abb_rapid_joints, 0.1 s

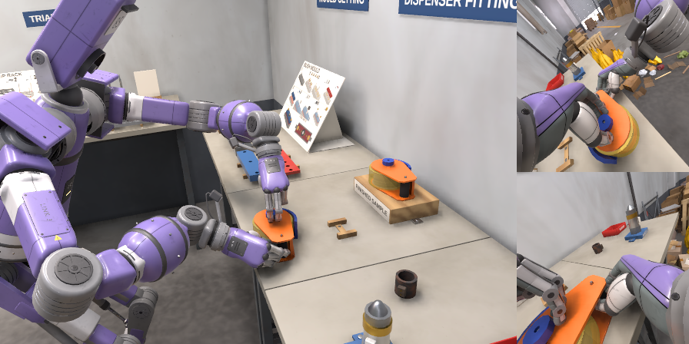R joints 76 50 -75 115 -9 -66 154, 589 -145 824, 66 52 -55, 62 -78 0, 8, tips 15 30 124, 15 62 125, 7 45 62, -10 43 56. L joints 103 18 -71 76 85 -65 -27, 571 -55 874, 1 2 -100, -21 98 1, 35, tips 14 -22 124, 25 -71 126, 7 -71 125, -11 -43 56. Torso joints 361. Camera 606 -928 1390, -6 91 -42, 100 3 -8
T_ROB_R: MoveAbsJ [75.5,49.5,-74.6,114.6,-9.2,-66.2,154.2], vmax, fine, tool0;
T_ROB_R: g_MoveTo 7.8;
T_ROB_R: Set_thumb [15.2,30.4,124.0];
T_ROB_R: Set_index [15.4,61.6,125.3];
T_ROB_R: Set_middle [6.6,44.9,62.3];
T_ROB_R: Set_ring [-10.0,42.8,56.0];
T_ROB_L: MoveAbsJ [103.2,17.8,-70.6,76.0,84.9,-65.4,-26.8], vmax, fine, tool0;
T_ROB_L: g_MoveTo 34.5;
T_ROB_L: Set_thumb [14.5,-21.6,124.4];
T_ROB_L: Set_index [24.5,-71.1,125.9];
T_ROB_L: Set_middle [6.8,-71.1,125.3];
T_ROB_L: Set_ring [-10.8,-42.9,55.8];
Set_torso [360.6];

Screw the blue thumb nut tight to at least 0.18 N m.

T_ROB_R: g_MoveTo 0.0;
T_ROB_R: Set_thumb [17.9,52.6,116.4];
T_ROB_R: Set_index [18.9,40.4,117.2];
T_ROB_R: Set_middle [6.6,45.0,62.4];
T_ROB_R: Set_ring [-9.9,42.8,55.9];
T_ROB_L: MoveAbsJ [103.0,20.9,-73.8,87.9,65.6,-62.5,11.3], vmax, fine, tool0;
T_ROB_L: g_MoveTo 34.7;
T_ROB_L: Set_thumb [14.5,-21.2,124.4];
T_ROB_L: Set_index [24.5,-72.7,125.9];
T_ROB_L: Set_middle [6.7,-71.5,125.3];
T_ROB_L: Set_ring [-10.8,-42.4,58.4];
